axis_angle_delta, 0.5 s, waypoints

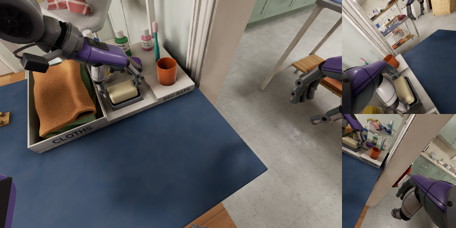R 405 -228 122, 0 0 -100, 94 35 0, 34, tips 15 22 124, 21 71 126, 4 71 125, -12 72 122. L 459 179 62, 0 0 -100, -59 81 0, 67, tips 15 -5 124, 24 -87 125, 6 -88 125, -10 -43 56. Base. Head 8 56. Camera 198 10 355, 55 8 -83, 14 -99 0

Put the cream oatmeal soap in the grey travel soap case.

right thumb: 0.0 -0.1 0.0; index: 0.0 0.0 0.0; middle: 0.0 0.0 0.0; ring: 0.0 0.0 0.0
left position: 0.0 0.0 -0.9; rotation: -0.15 -0.99 0.03 0.1; gripper: 5.3; thumb: 0.1 -1.6 -0.1; index: -0.1 0.9 0.0; middle: 0.0 0.7 -0.1; ring: 0.0 0.1 0.1
base: 0.0 0.0 0.0
head: 0.0 -0.1
